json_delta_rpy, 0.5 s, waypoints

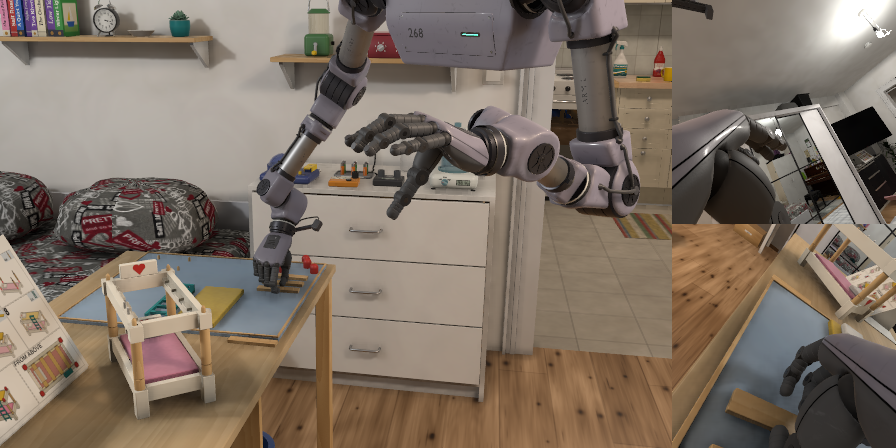R 83 -495 12, 0 -1 -100, 90 44 -1, 16, tips 16 25 109, 23 68 109, 5 44 74, -11 40 66, -27 37 59. L 476 232 478, 80 -27 -54, -56 -1 -83, 96, tips 15 12 123, 26 -105 124, 5 -106 125, -16 -106 122, -40 -102 103. Base. Camera 1105 856 679, -64 -71 -28, -74 67 0

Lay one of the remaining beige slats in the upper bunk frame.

{"right": {"position": {"x": 8.2, "y": 6.1, "z": -6.0}, "rotation": {"roll": 0.5, "pitch": 0.0, "yaw": 0.0}, "thumb": {"thumb_x": 0.0, "thumb_y": 0.2, "thumb_z": 0.0}, "index": {"index_x": -0.1, "index_y": 0.7, "index_z": -0.3}, "middle": {"middle_x": 0.0, "middle_y": 0.0, "middle_z": -0.1}, "ring": {"ring_x": 0.0, "ring_y": 0.0, "ring_z": -0.1}, "little": {"little_x": 0.3, "little_y": 0.1, "little_z": -0.1}}, "left": {"position": {"x": 0.5, "y": -0.5, "z": -0.7}}, "base": {"forward": 0.0, "left": 0.1, "turn_left": 0.0}}
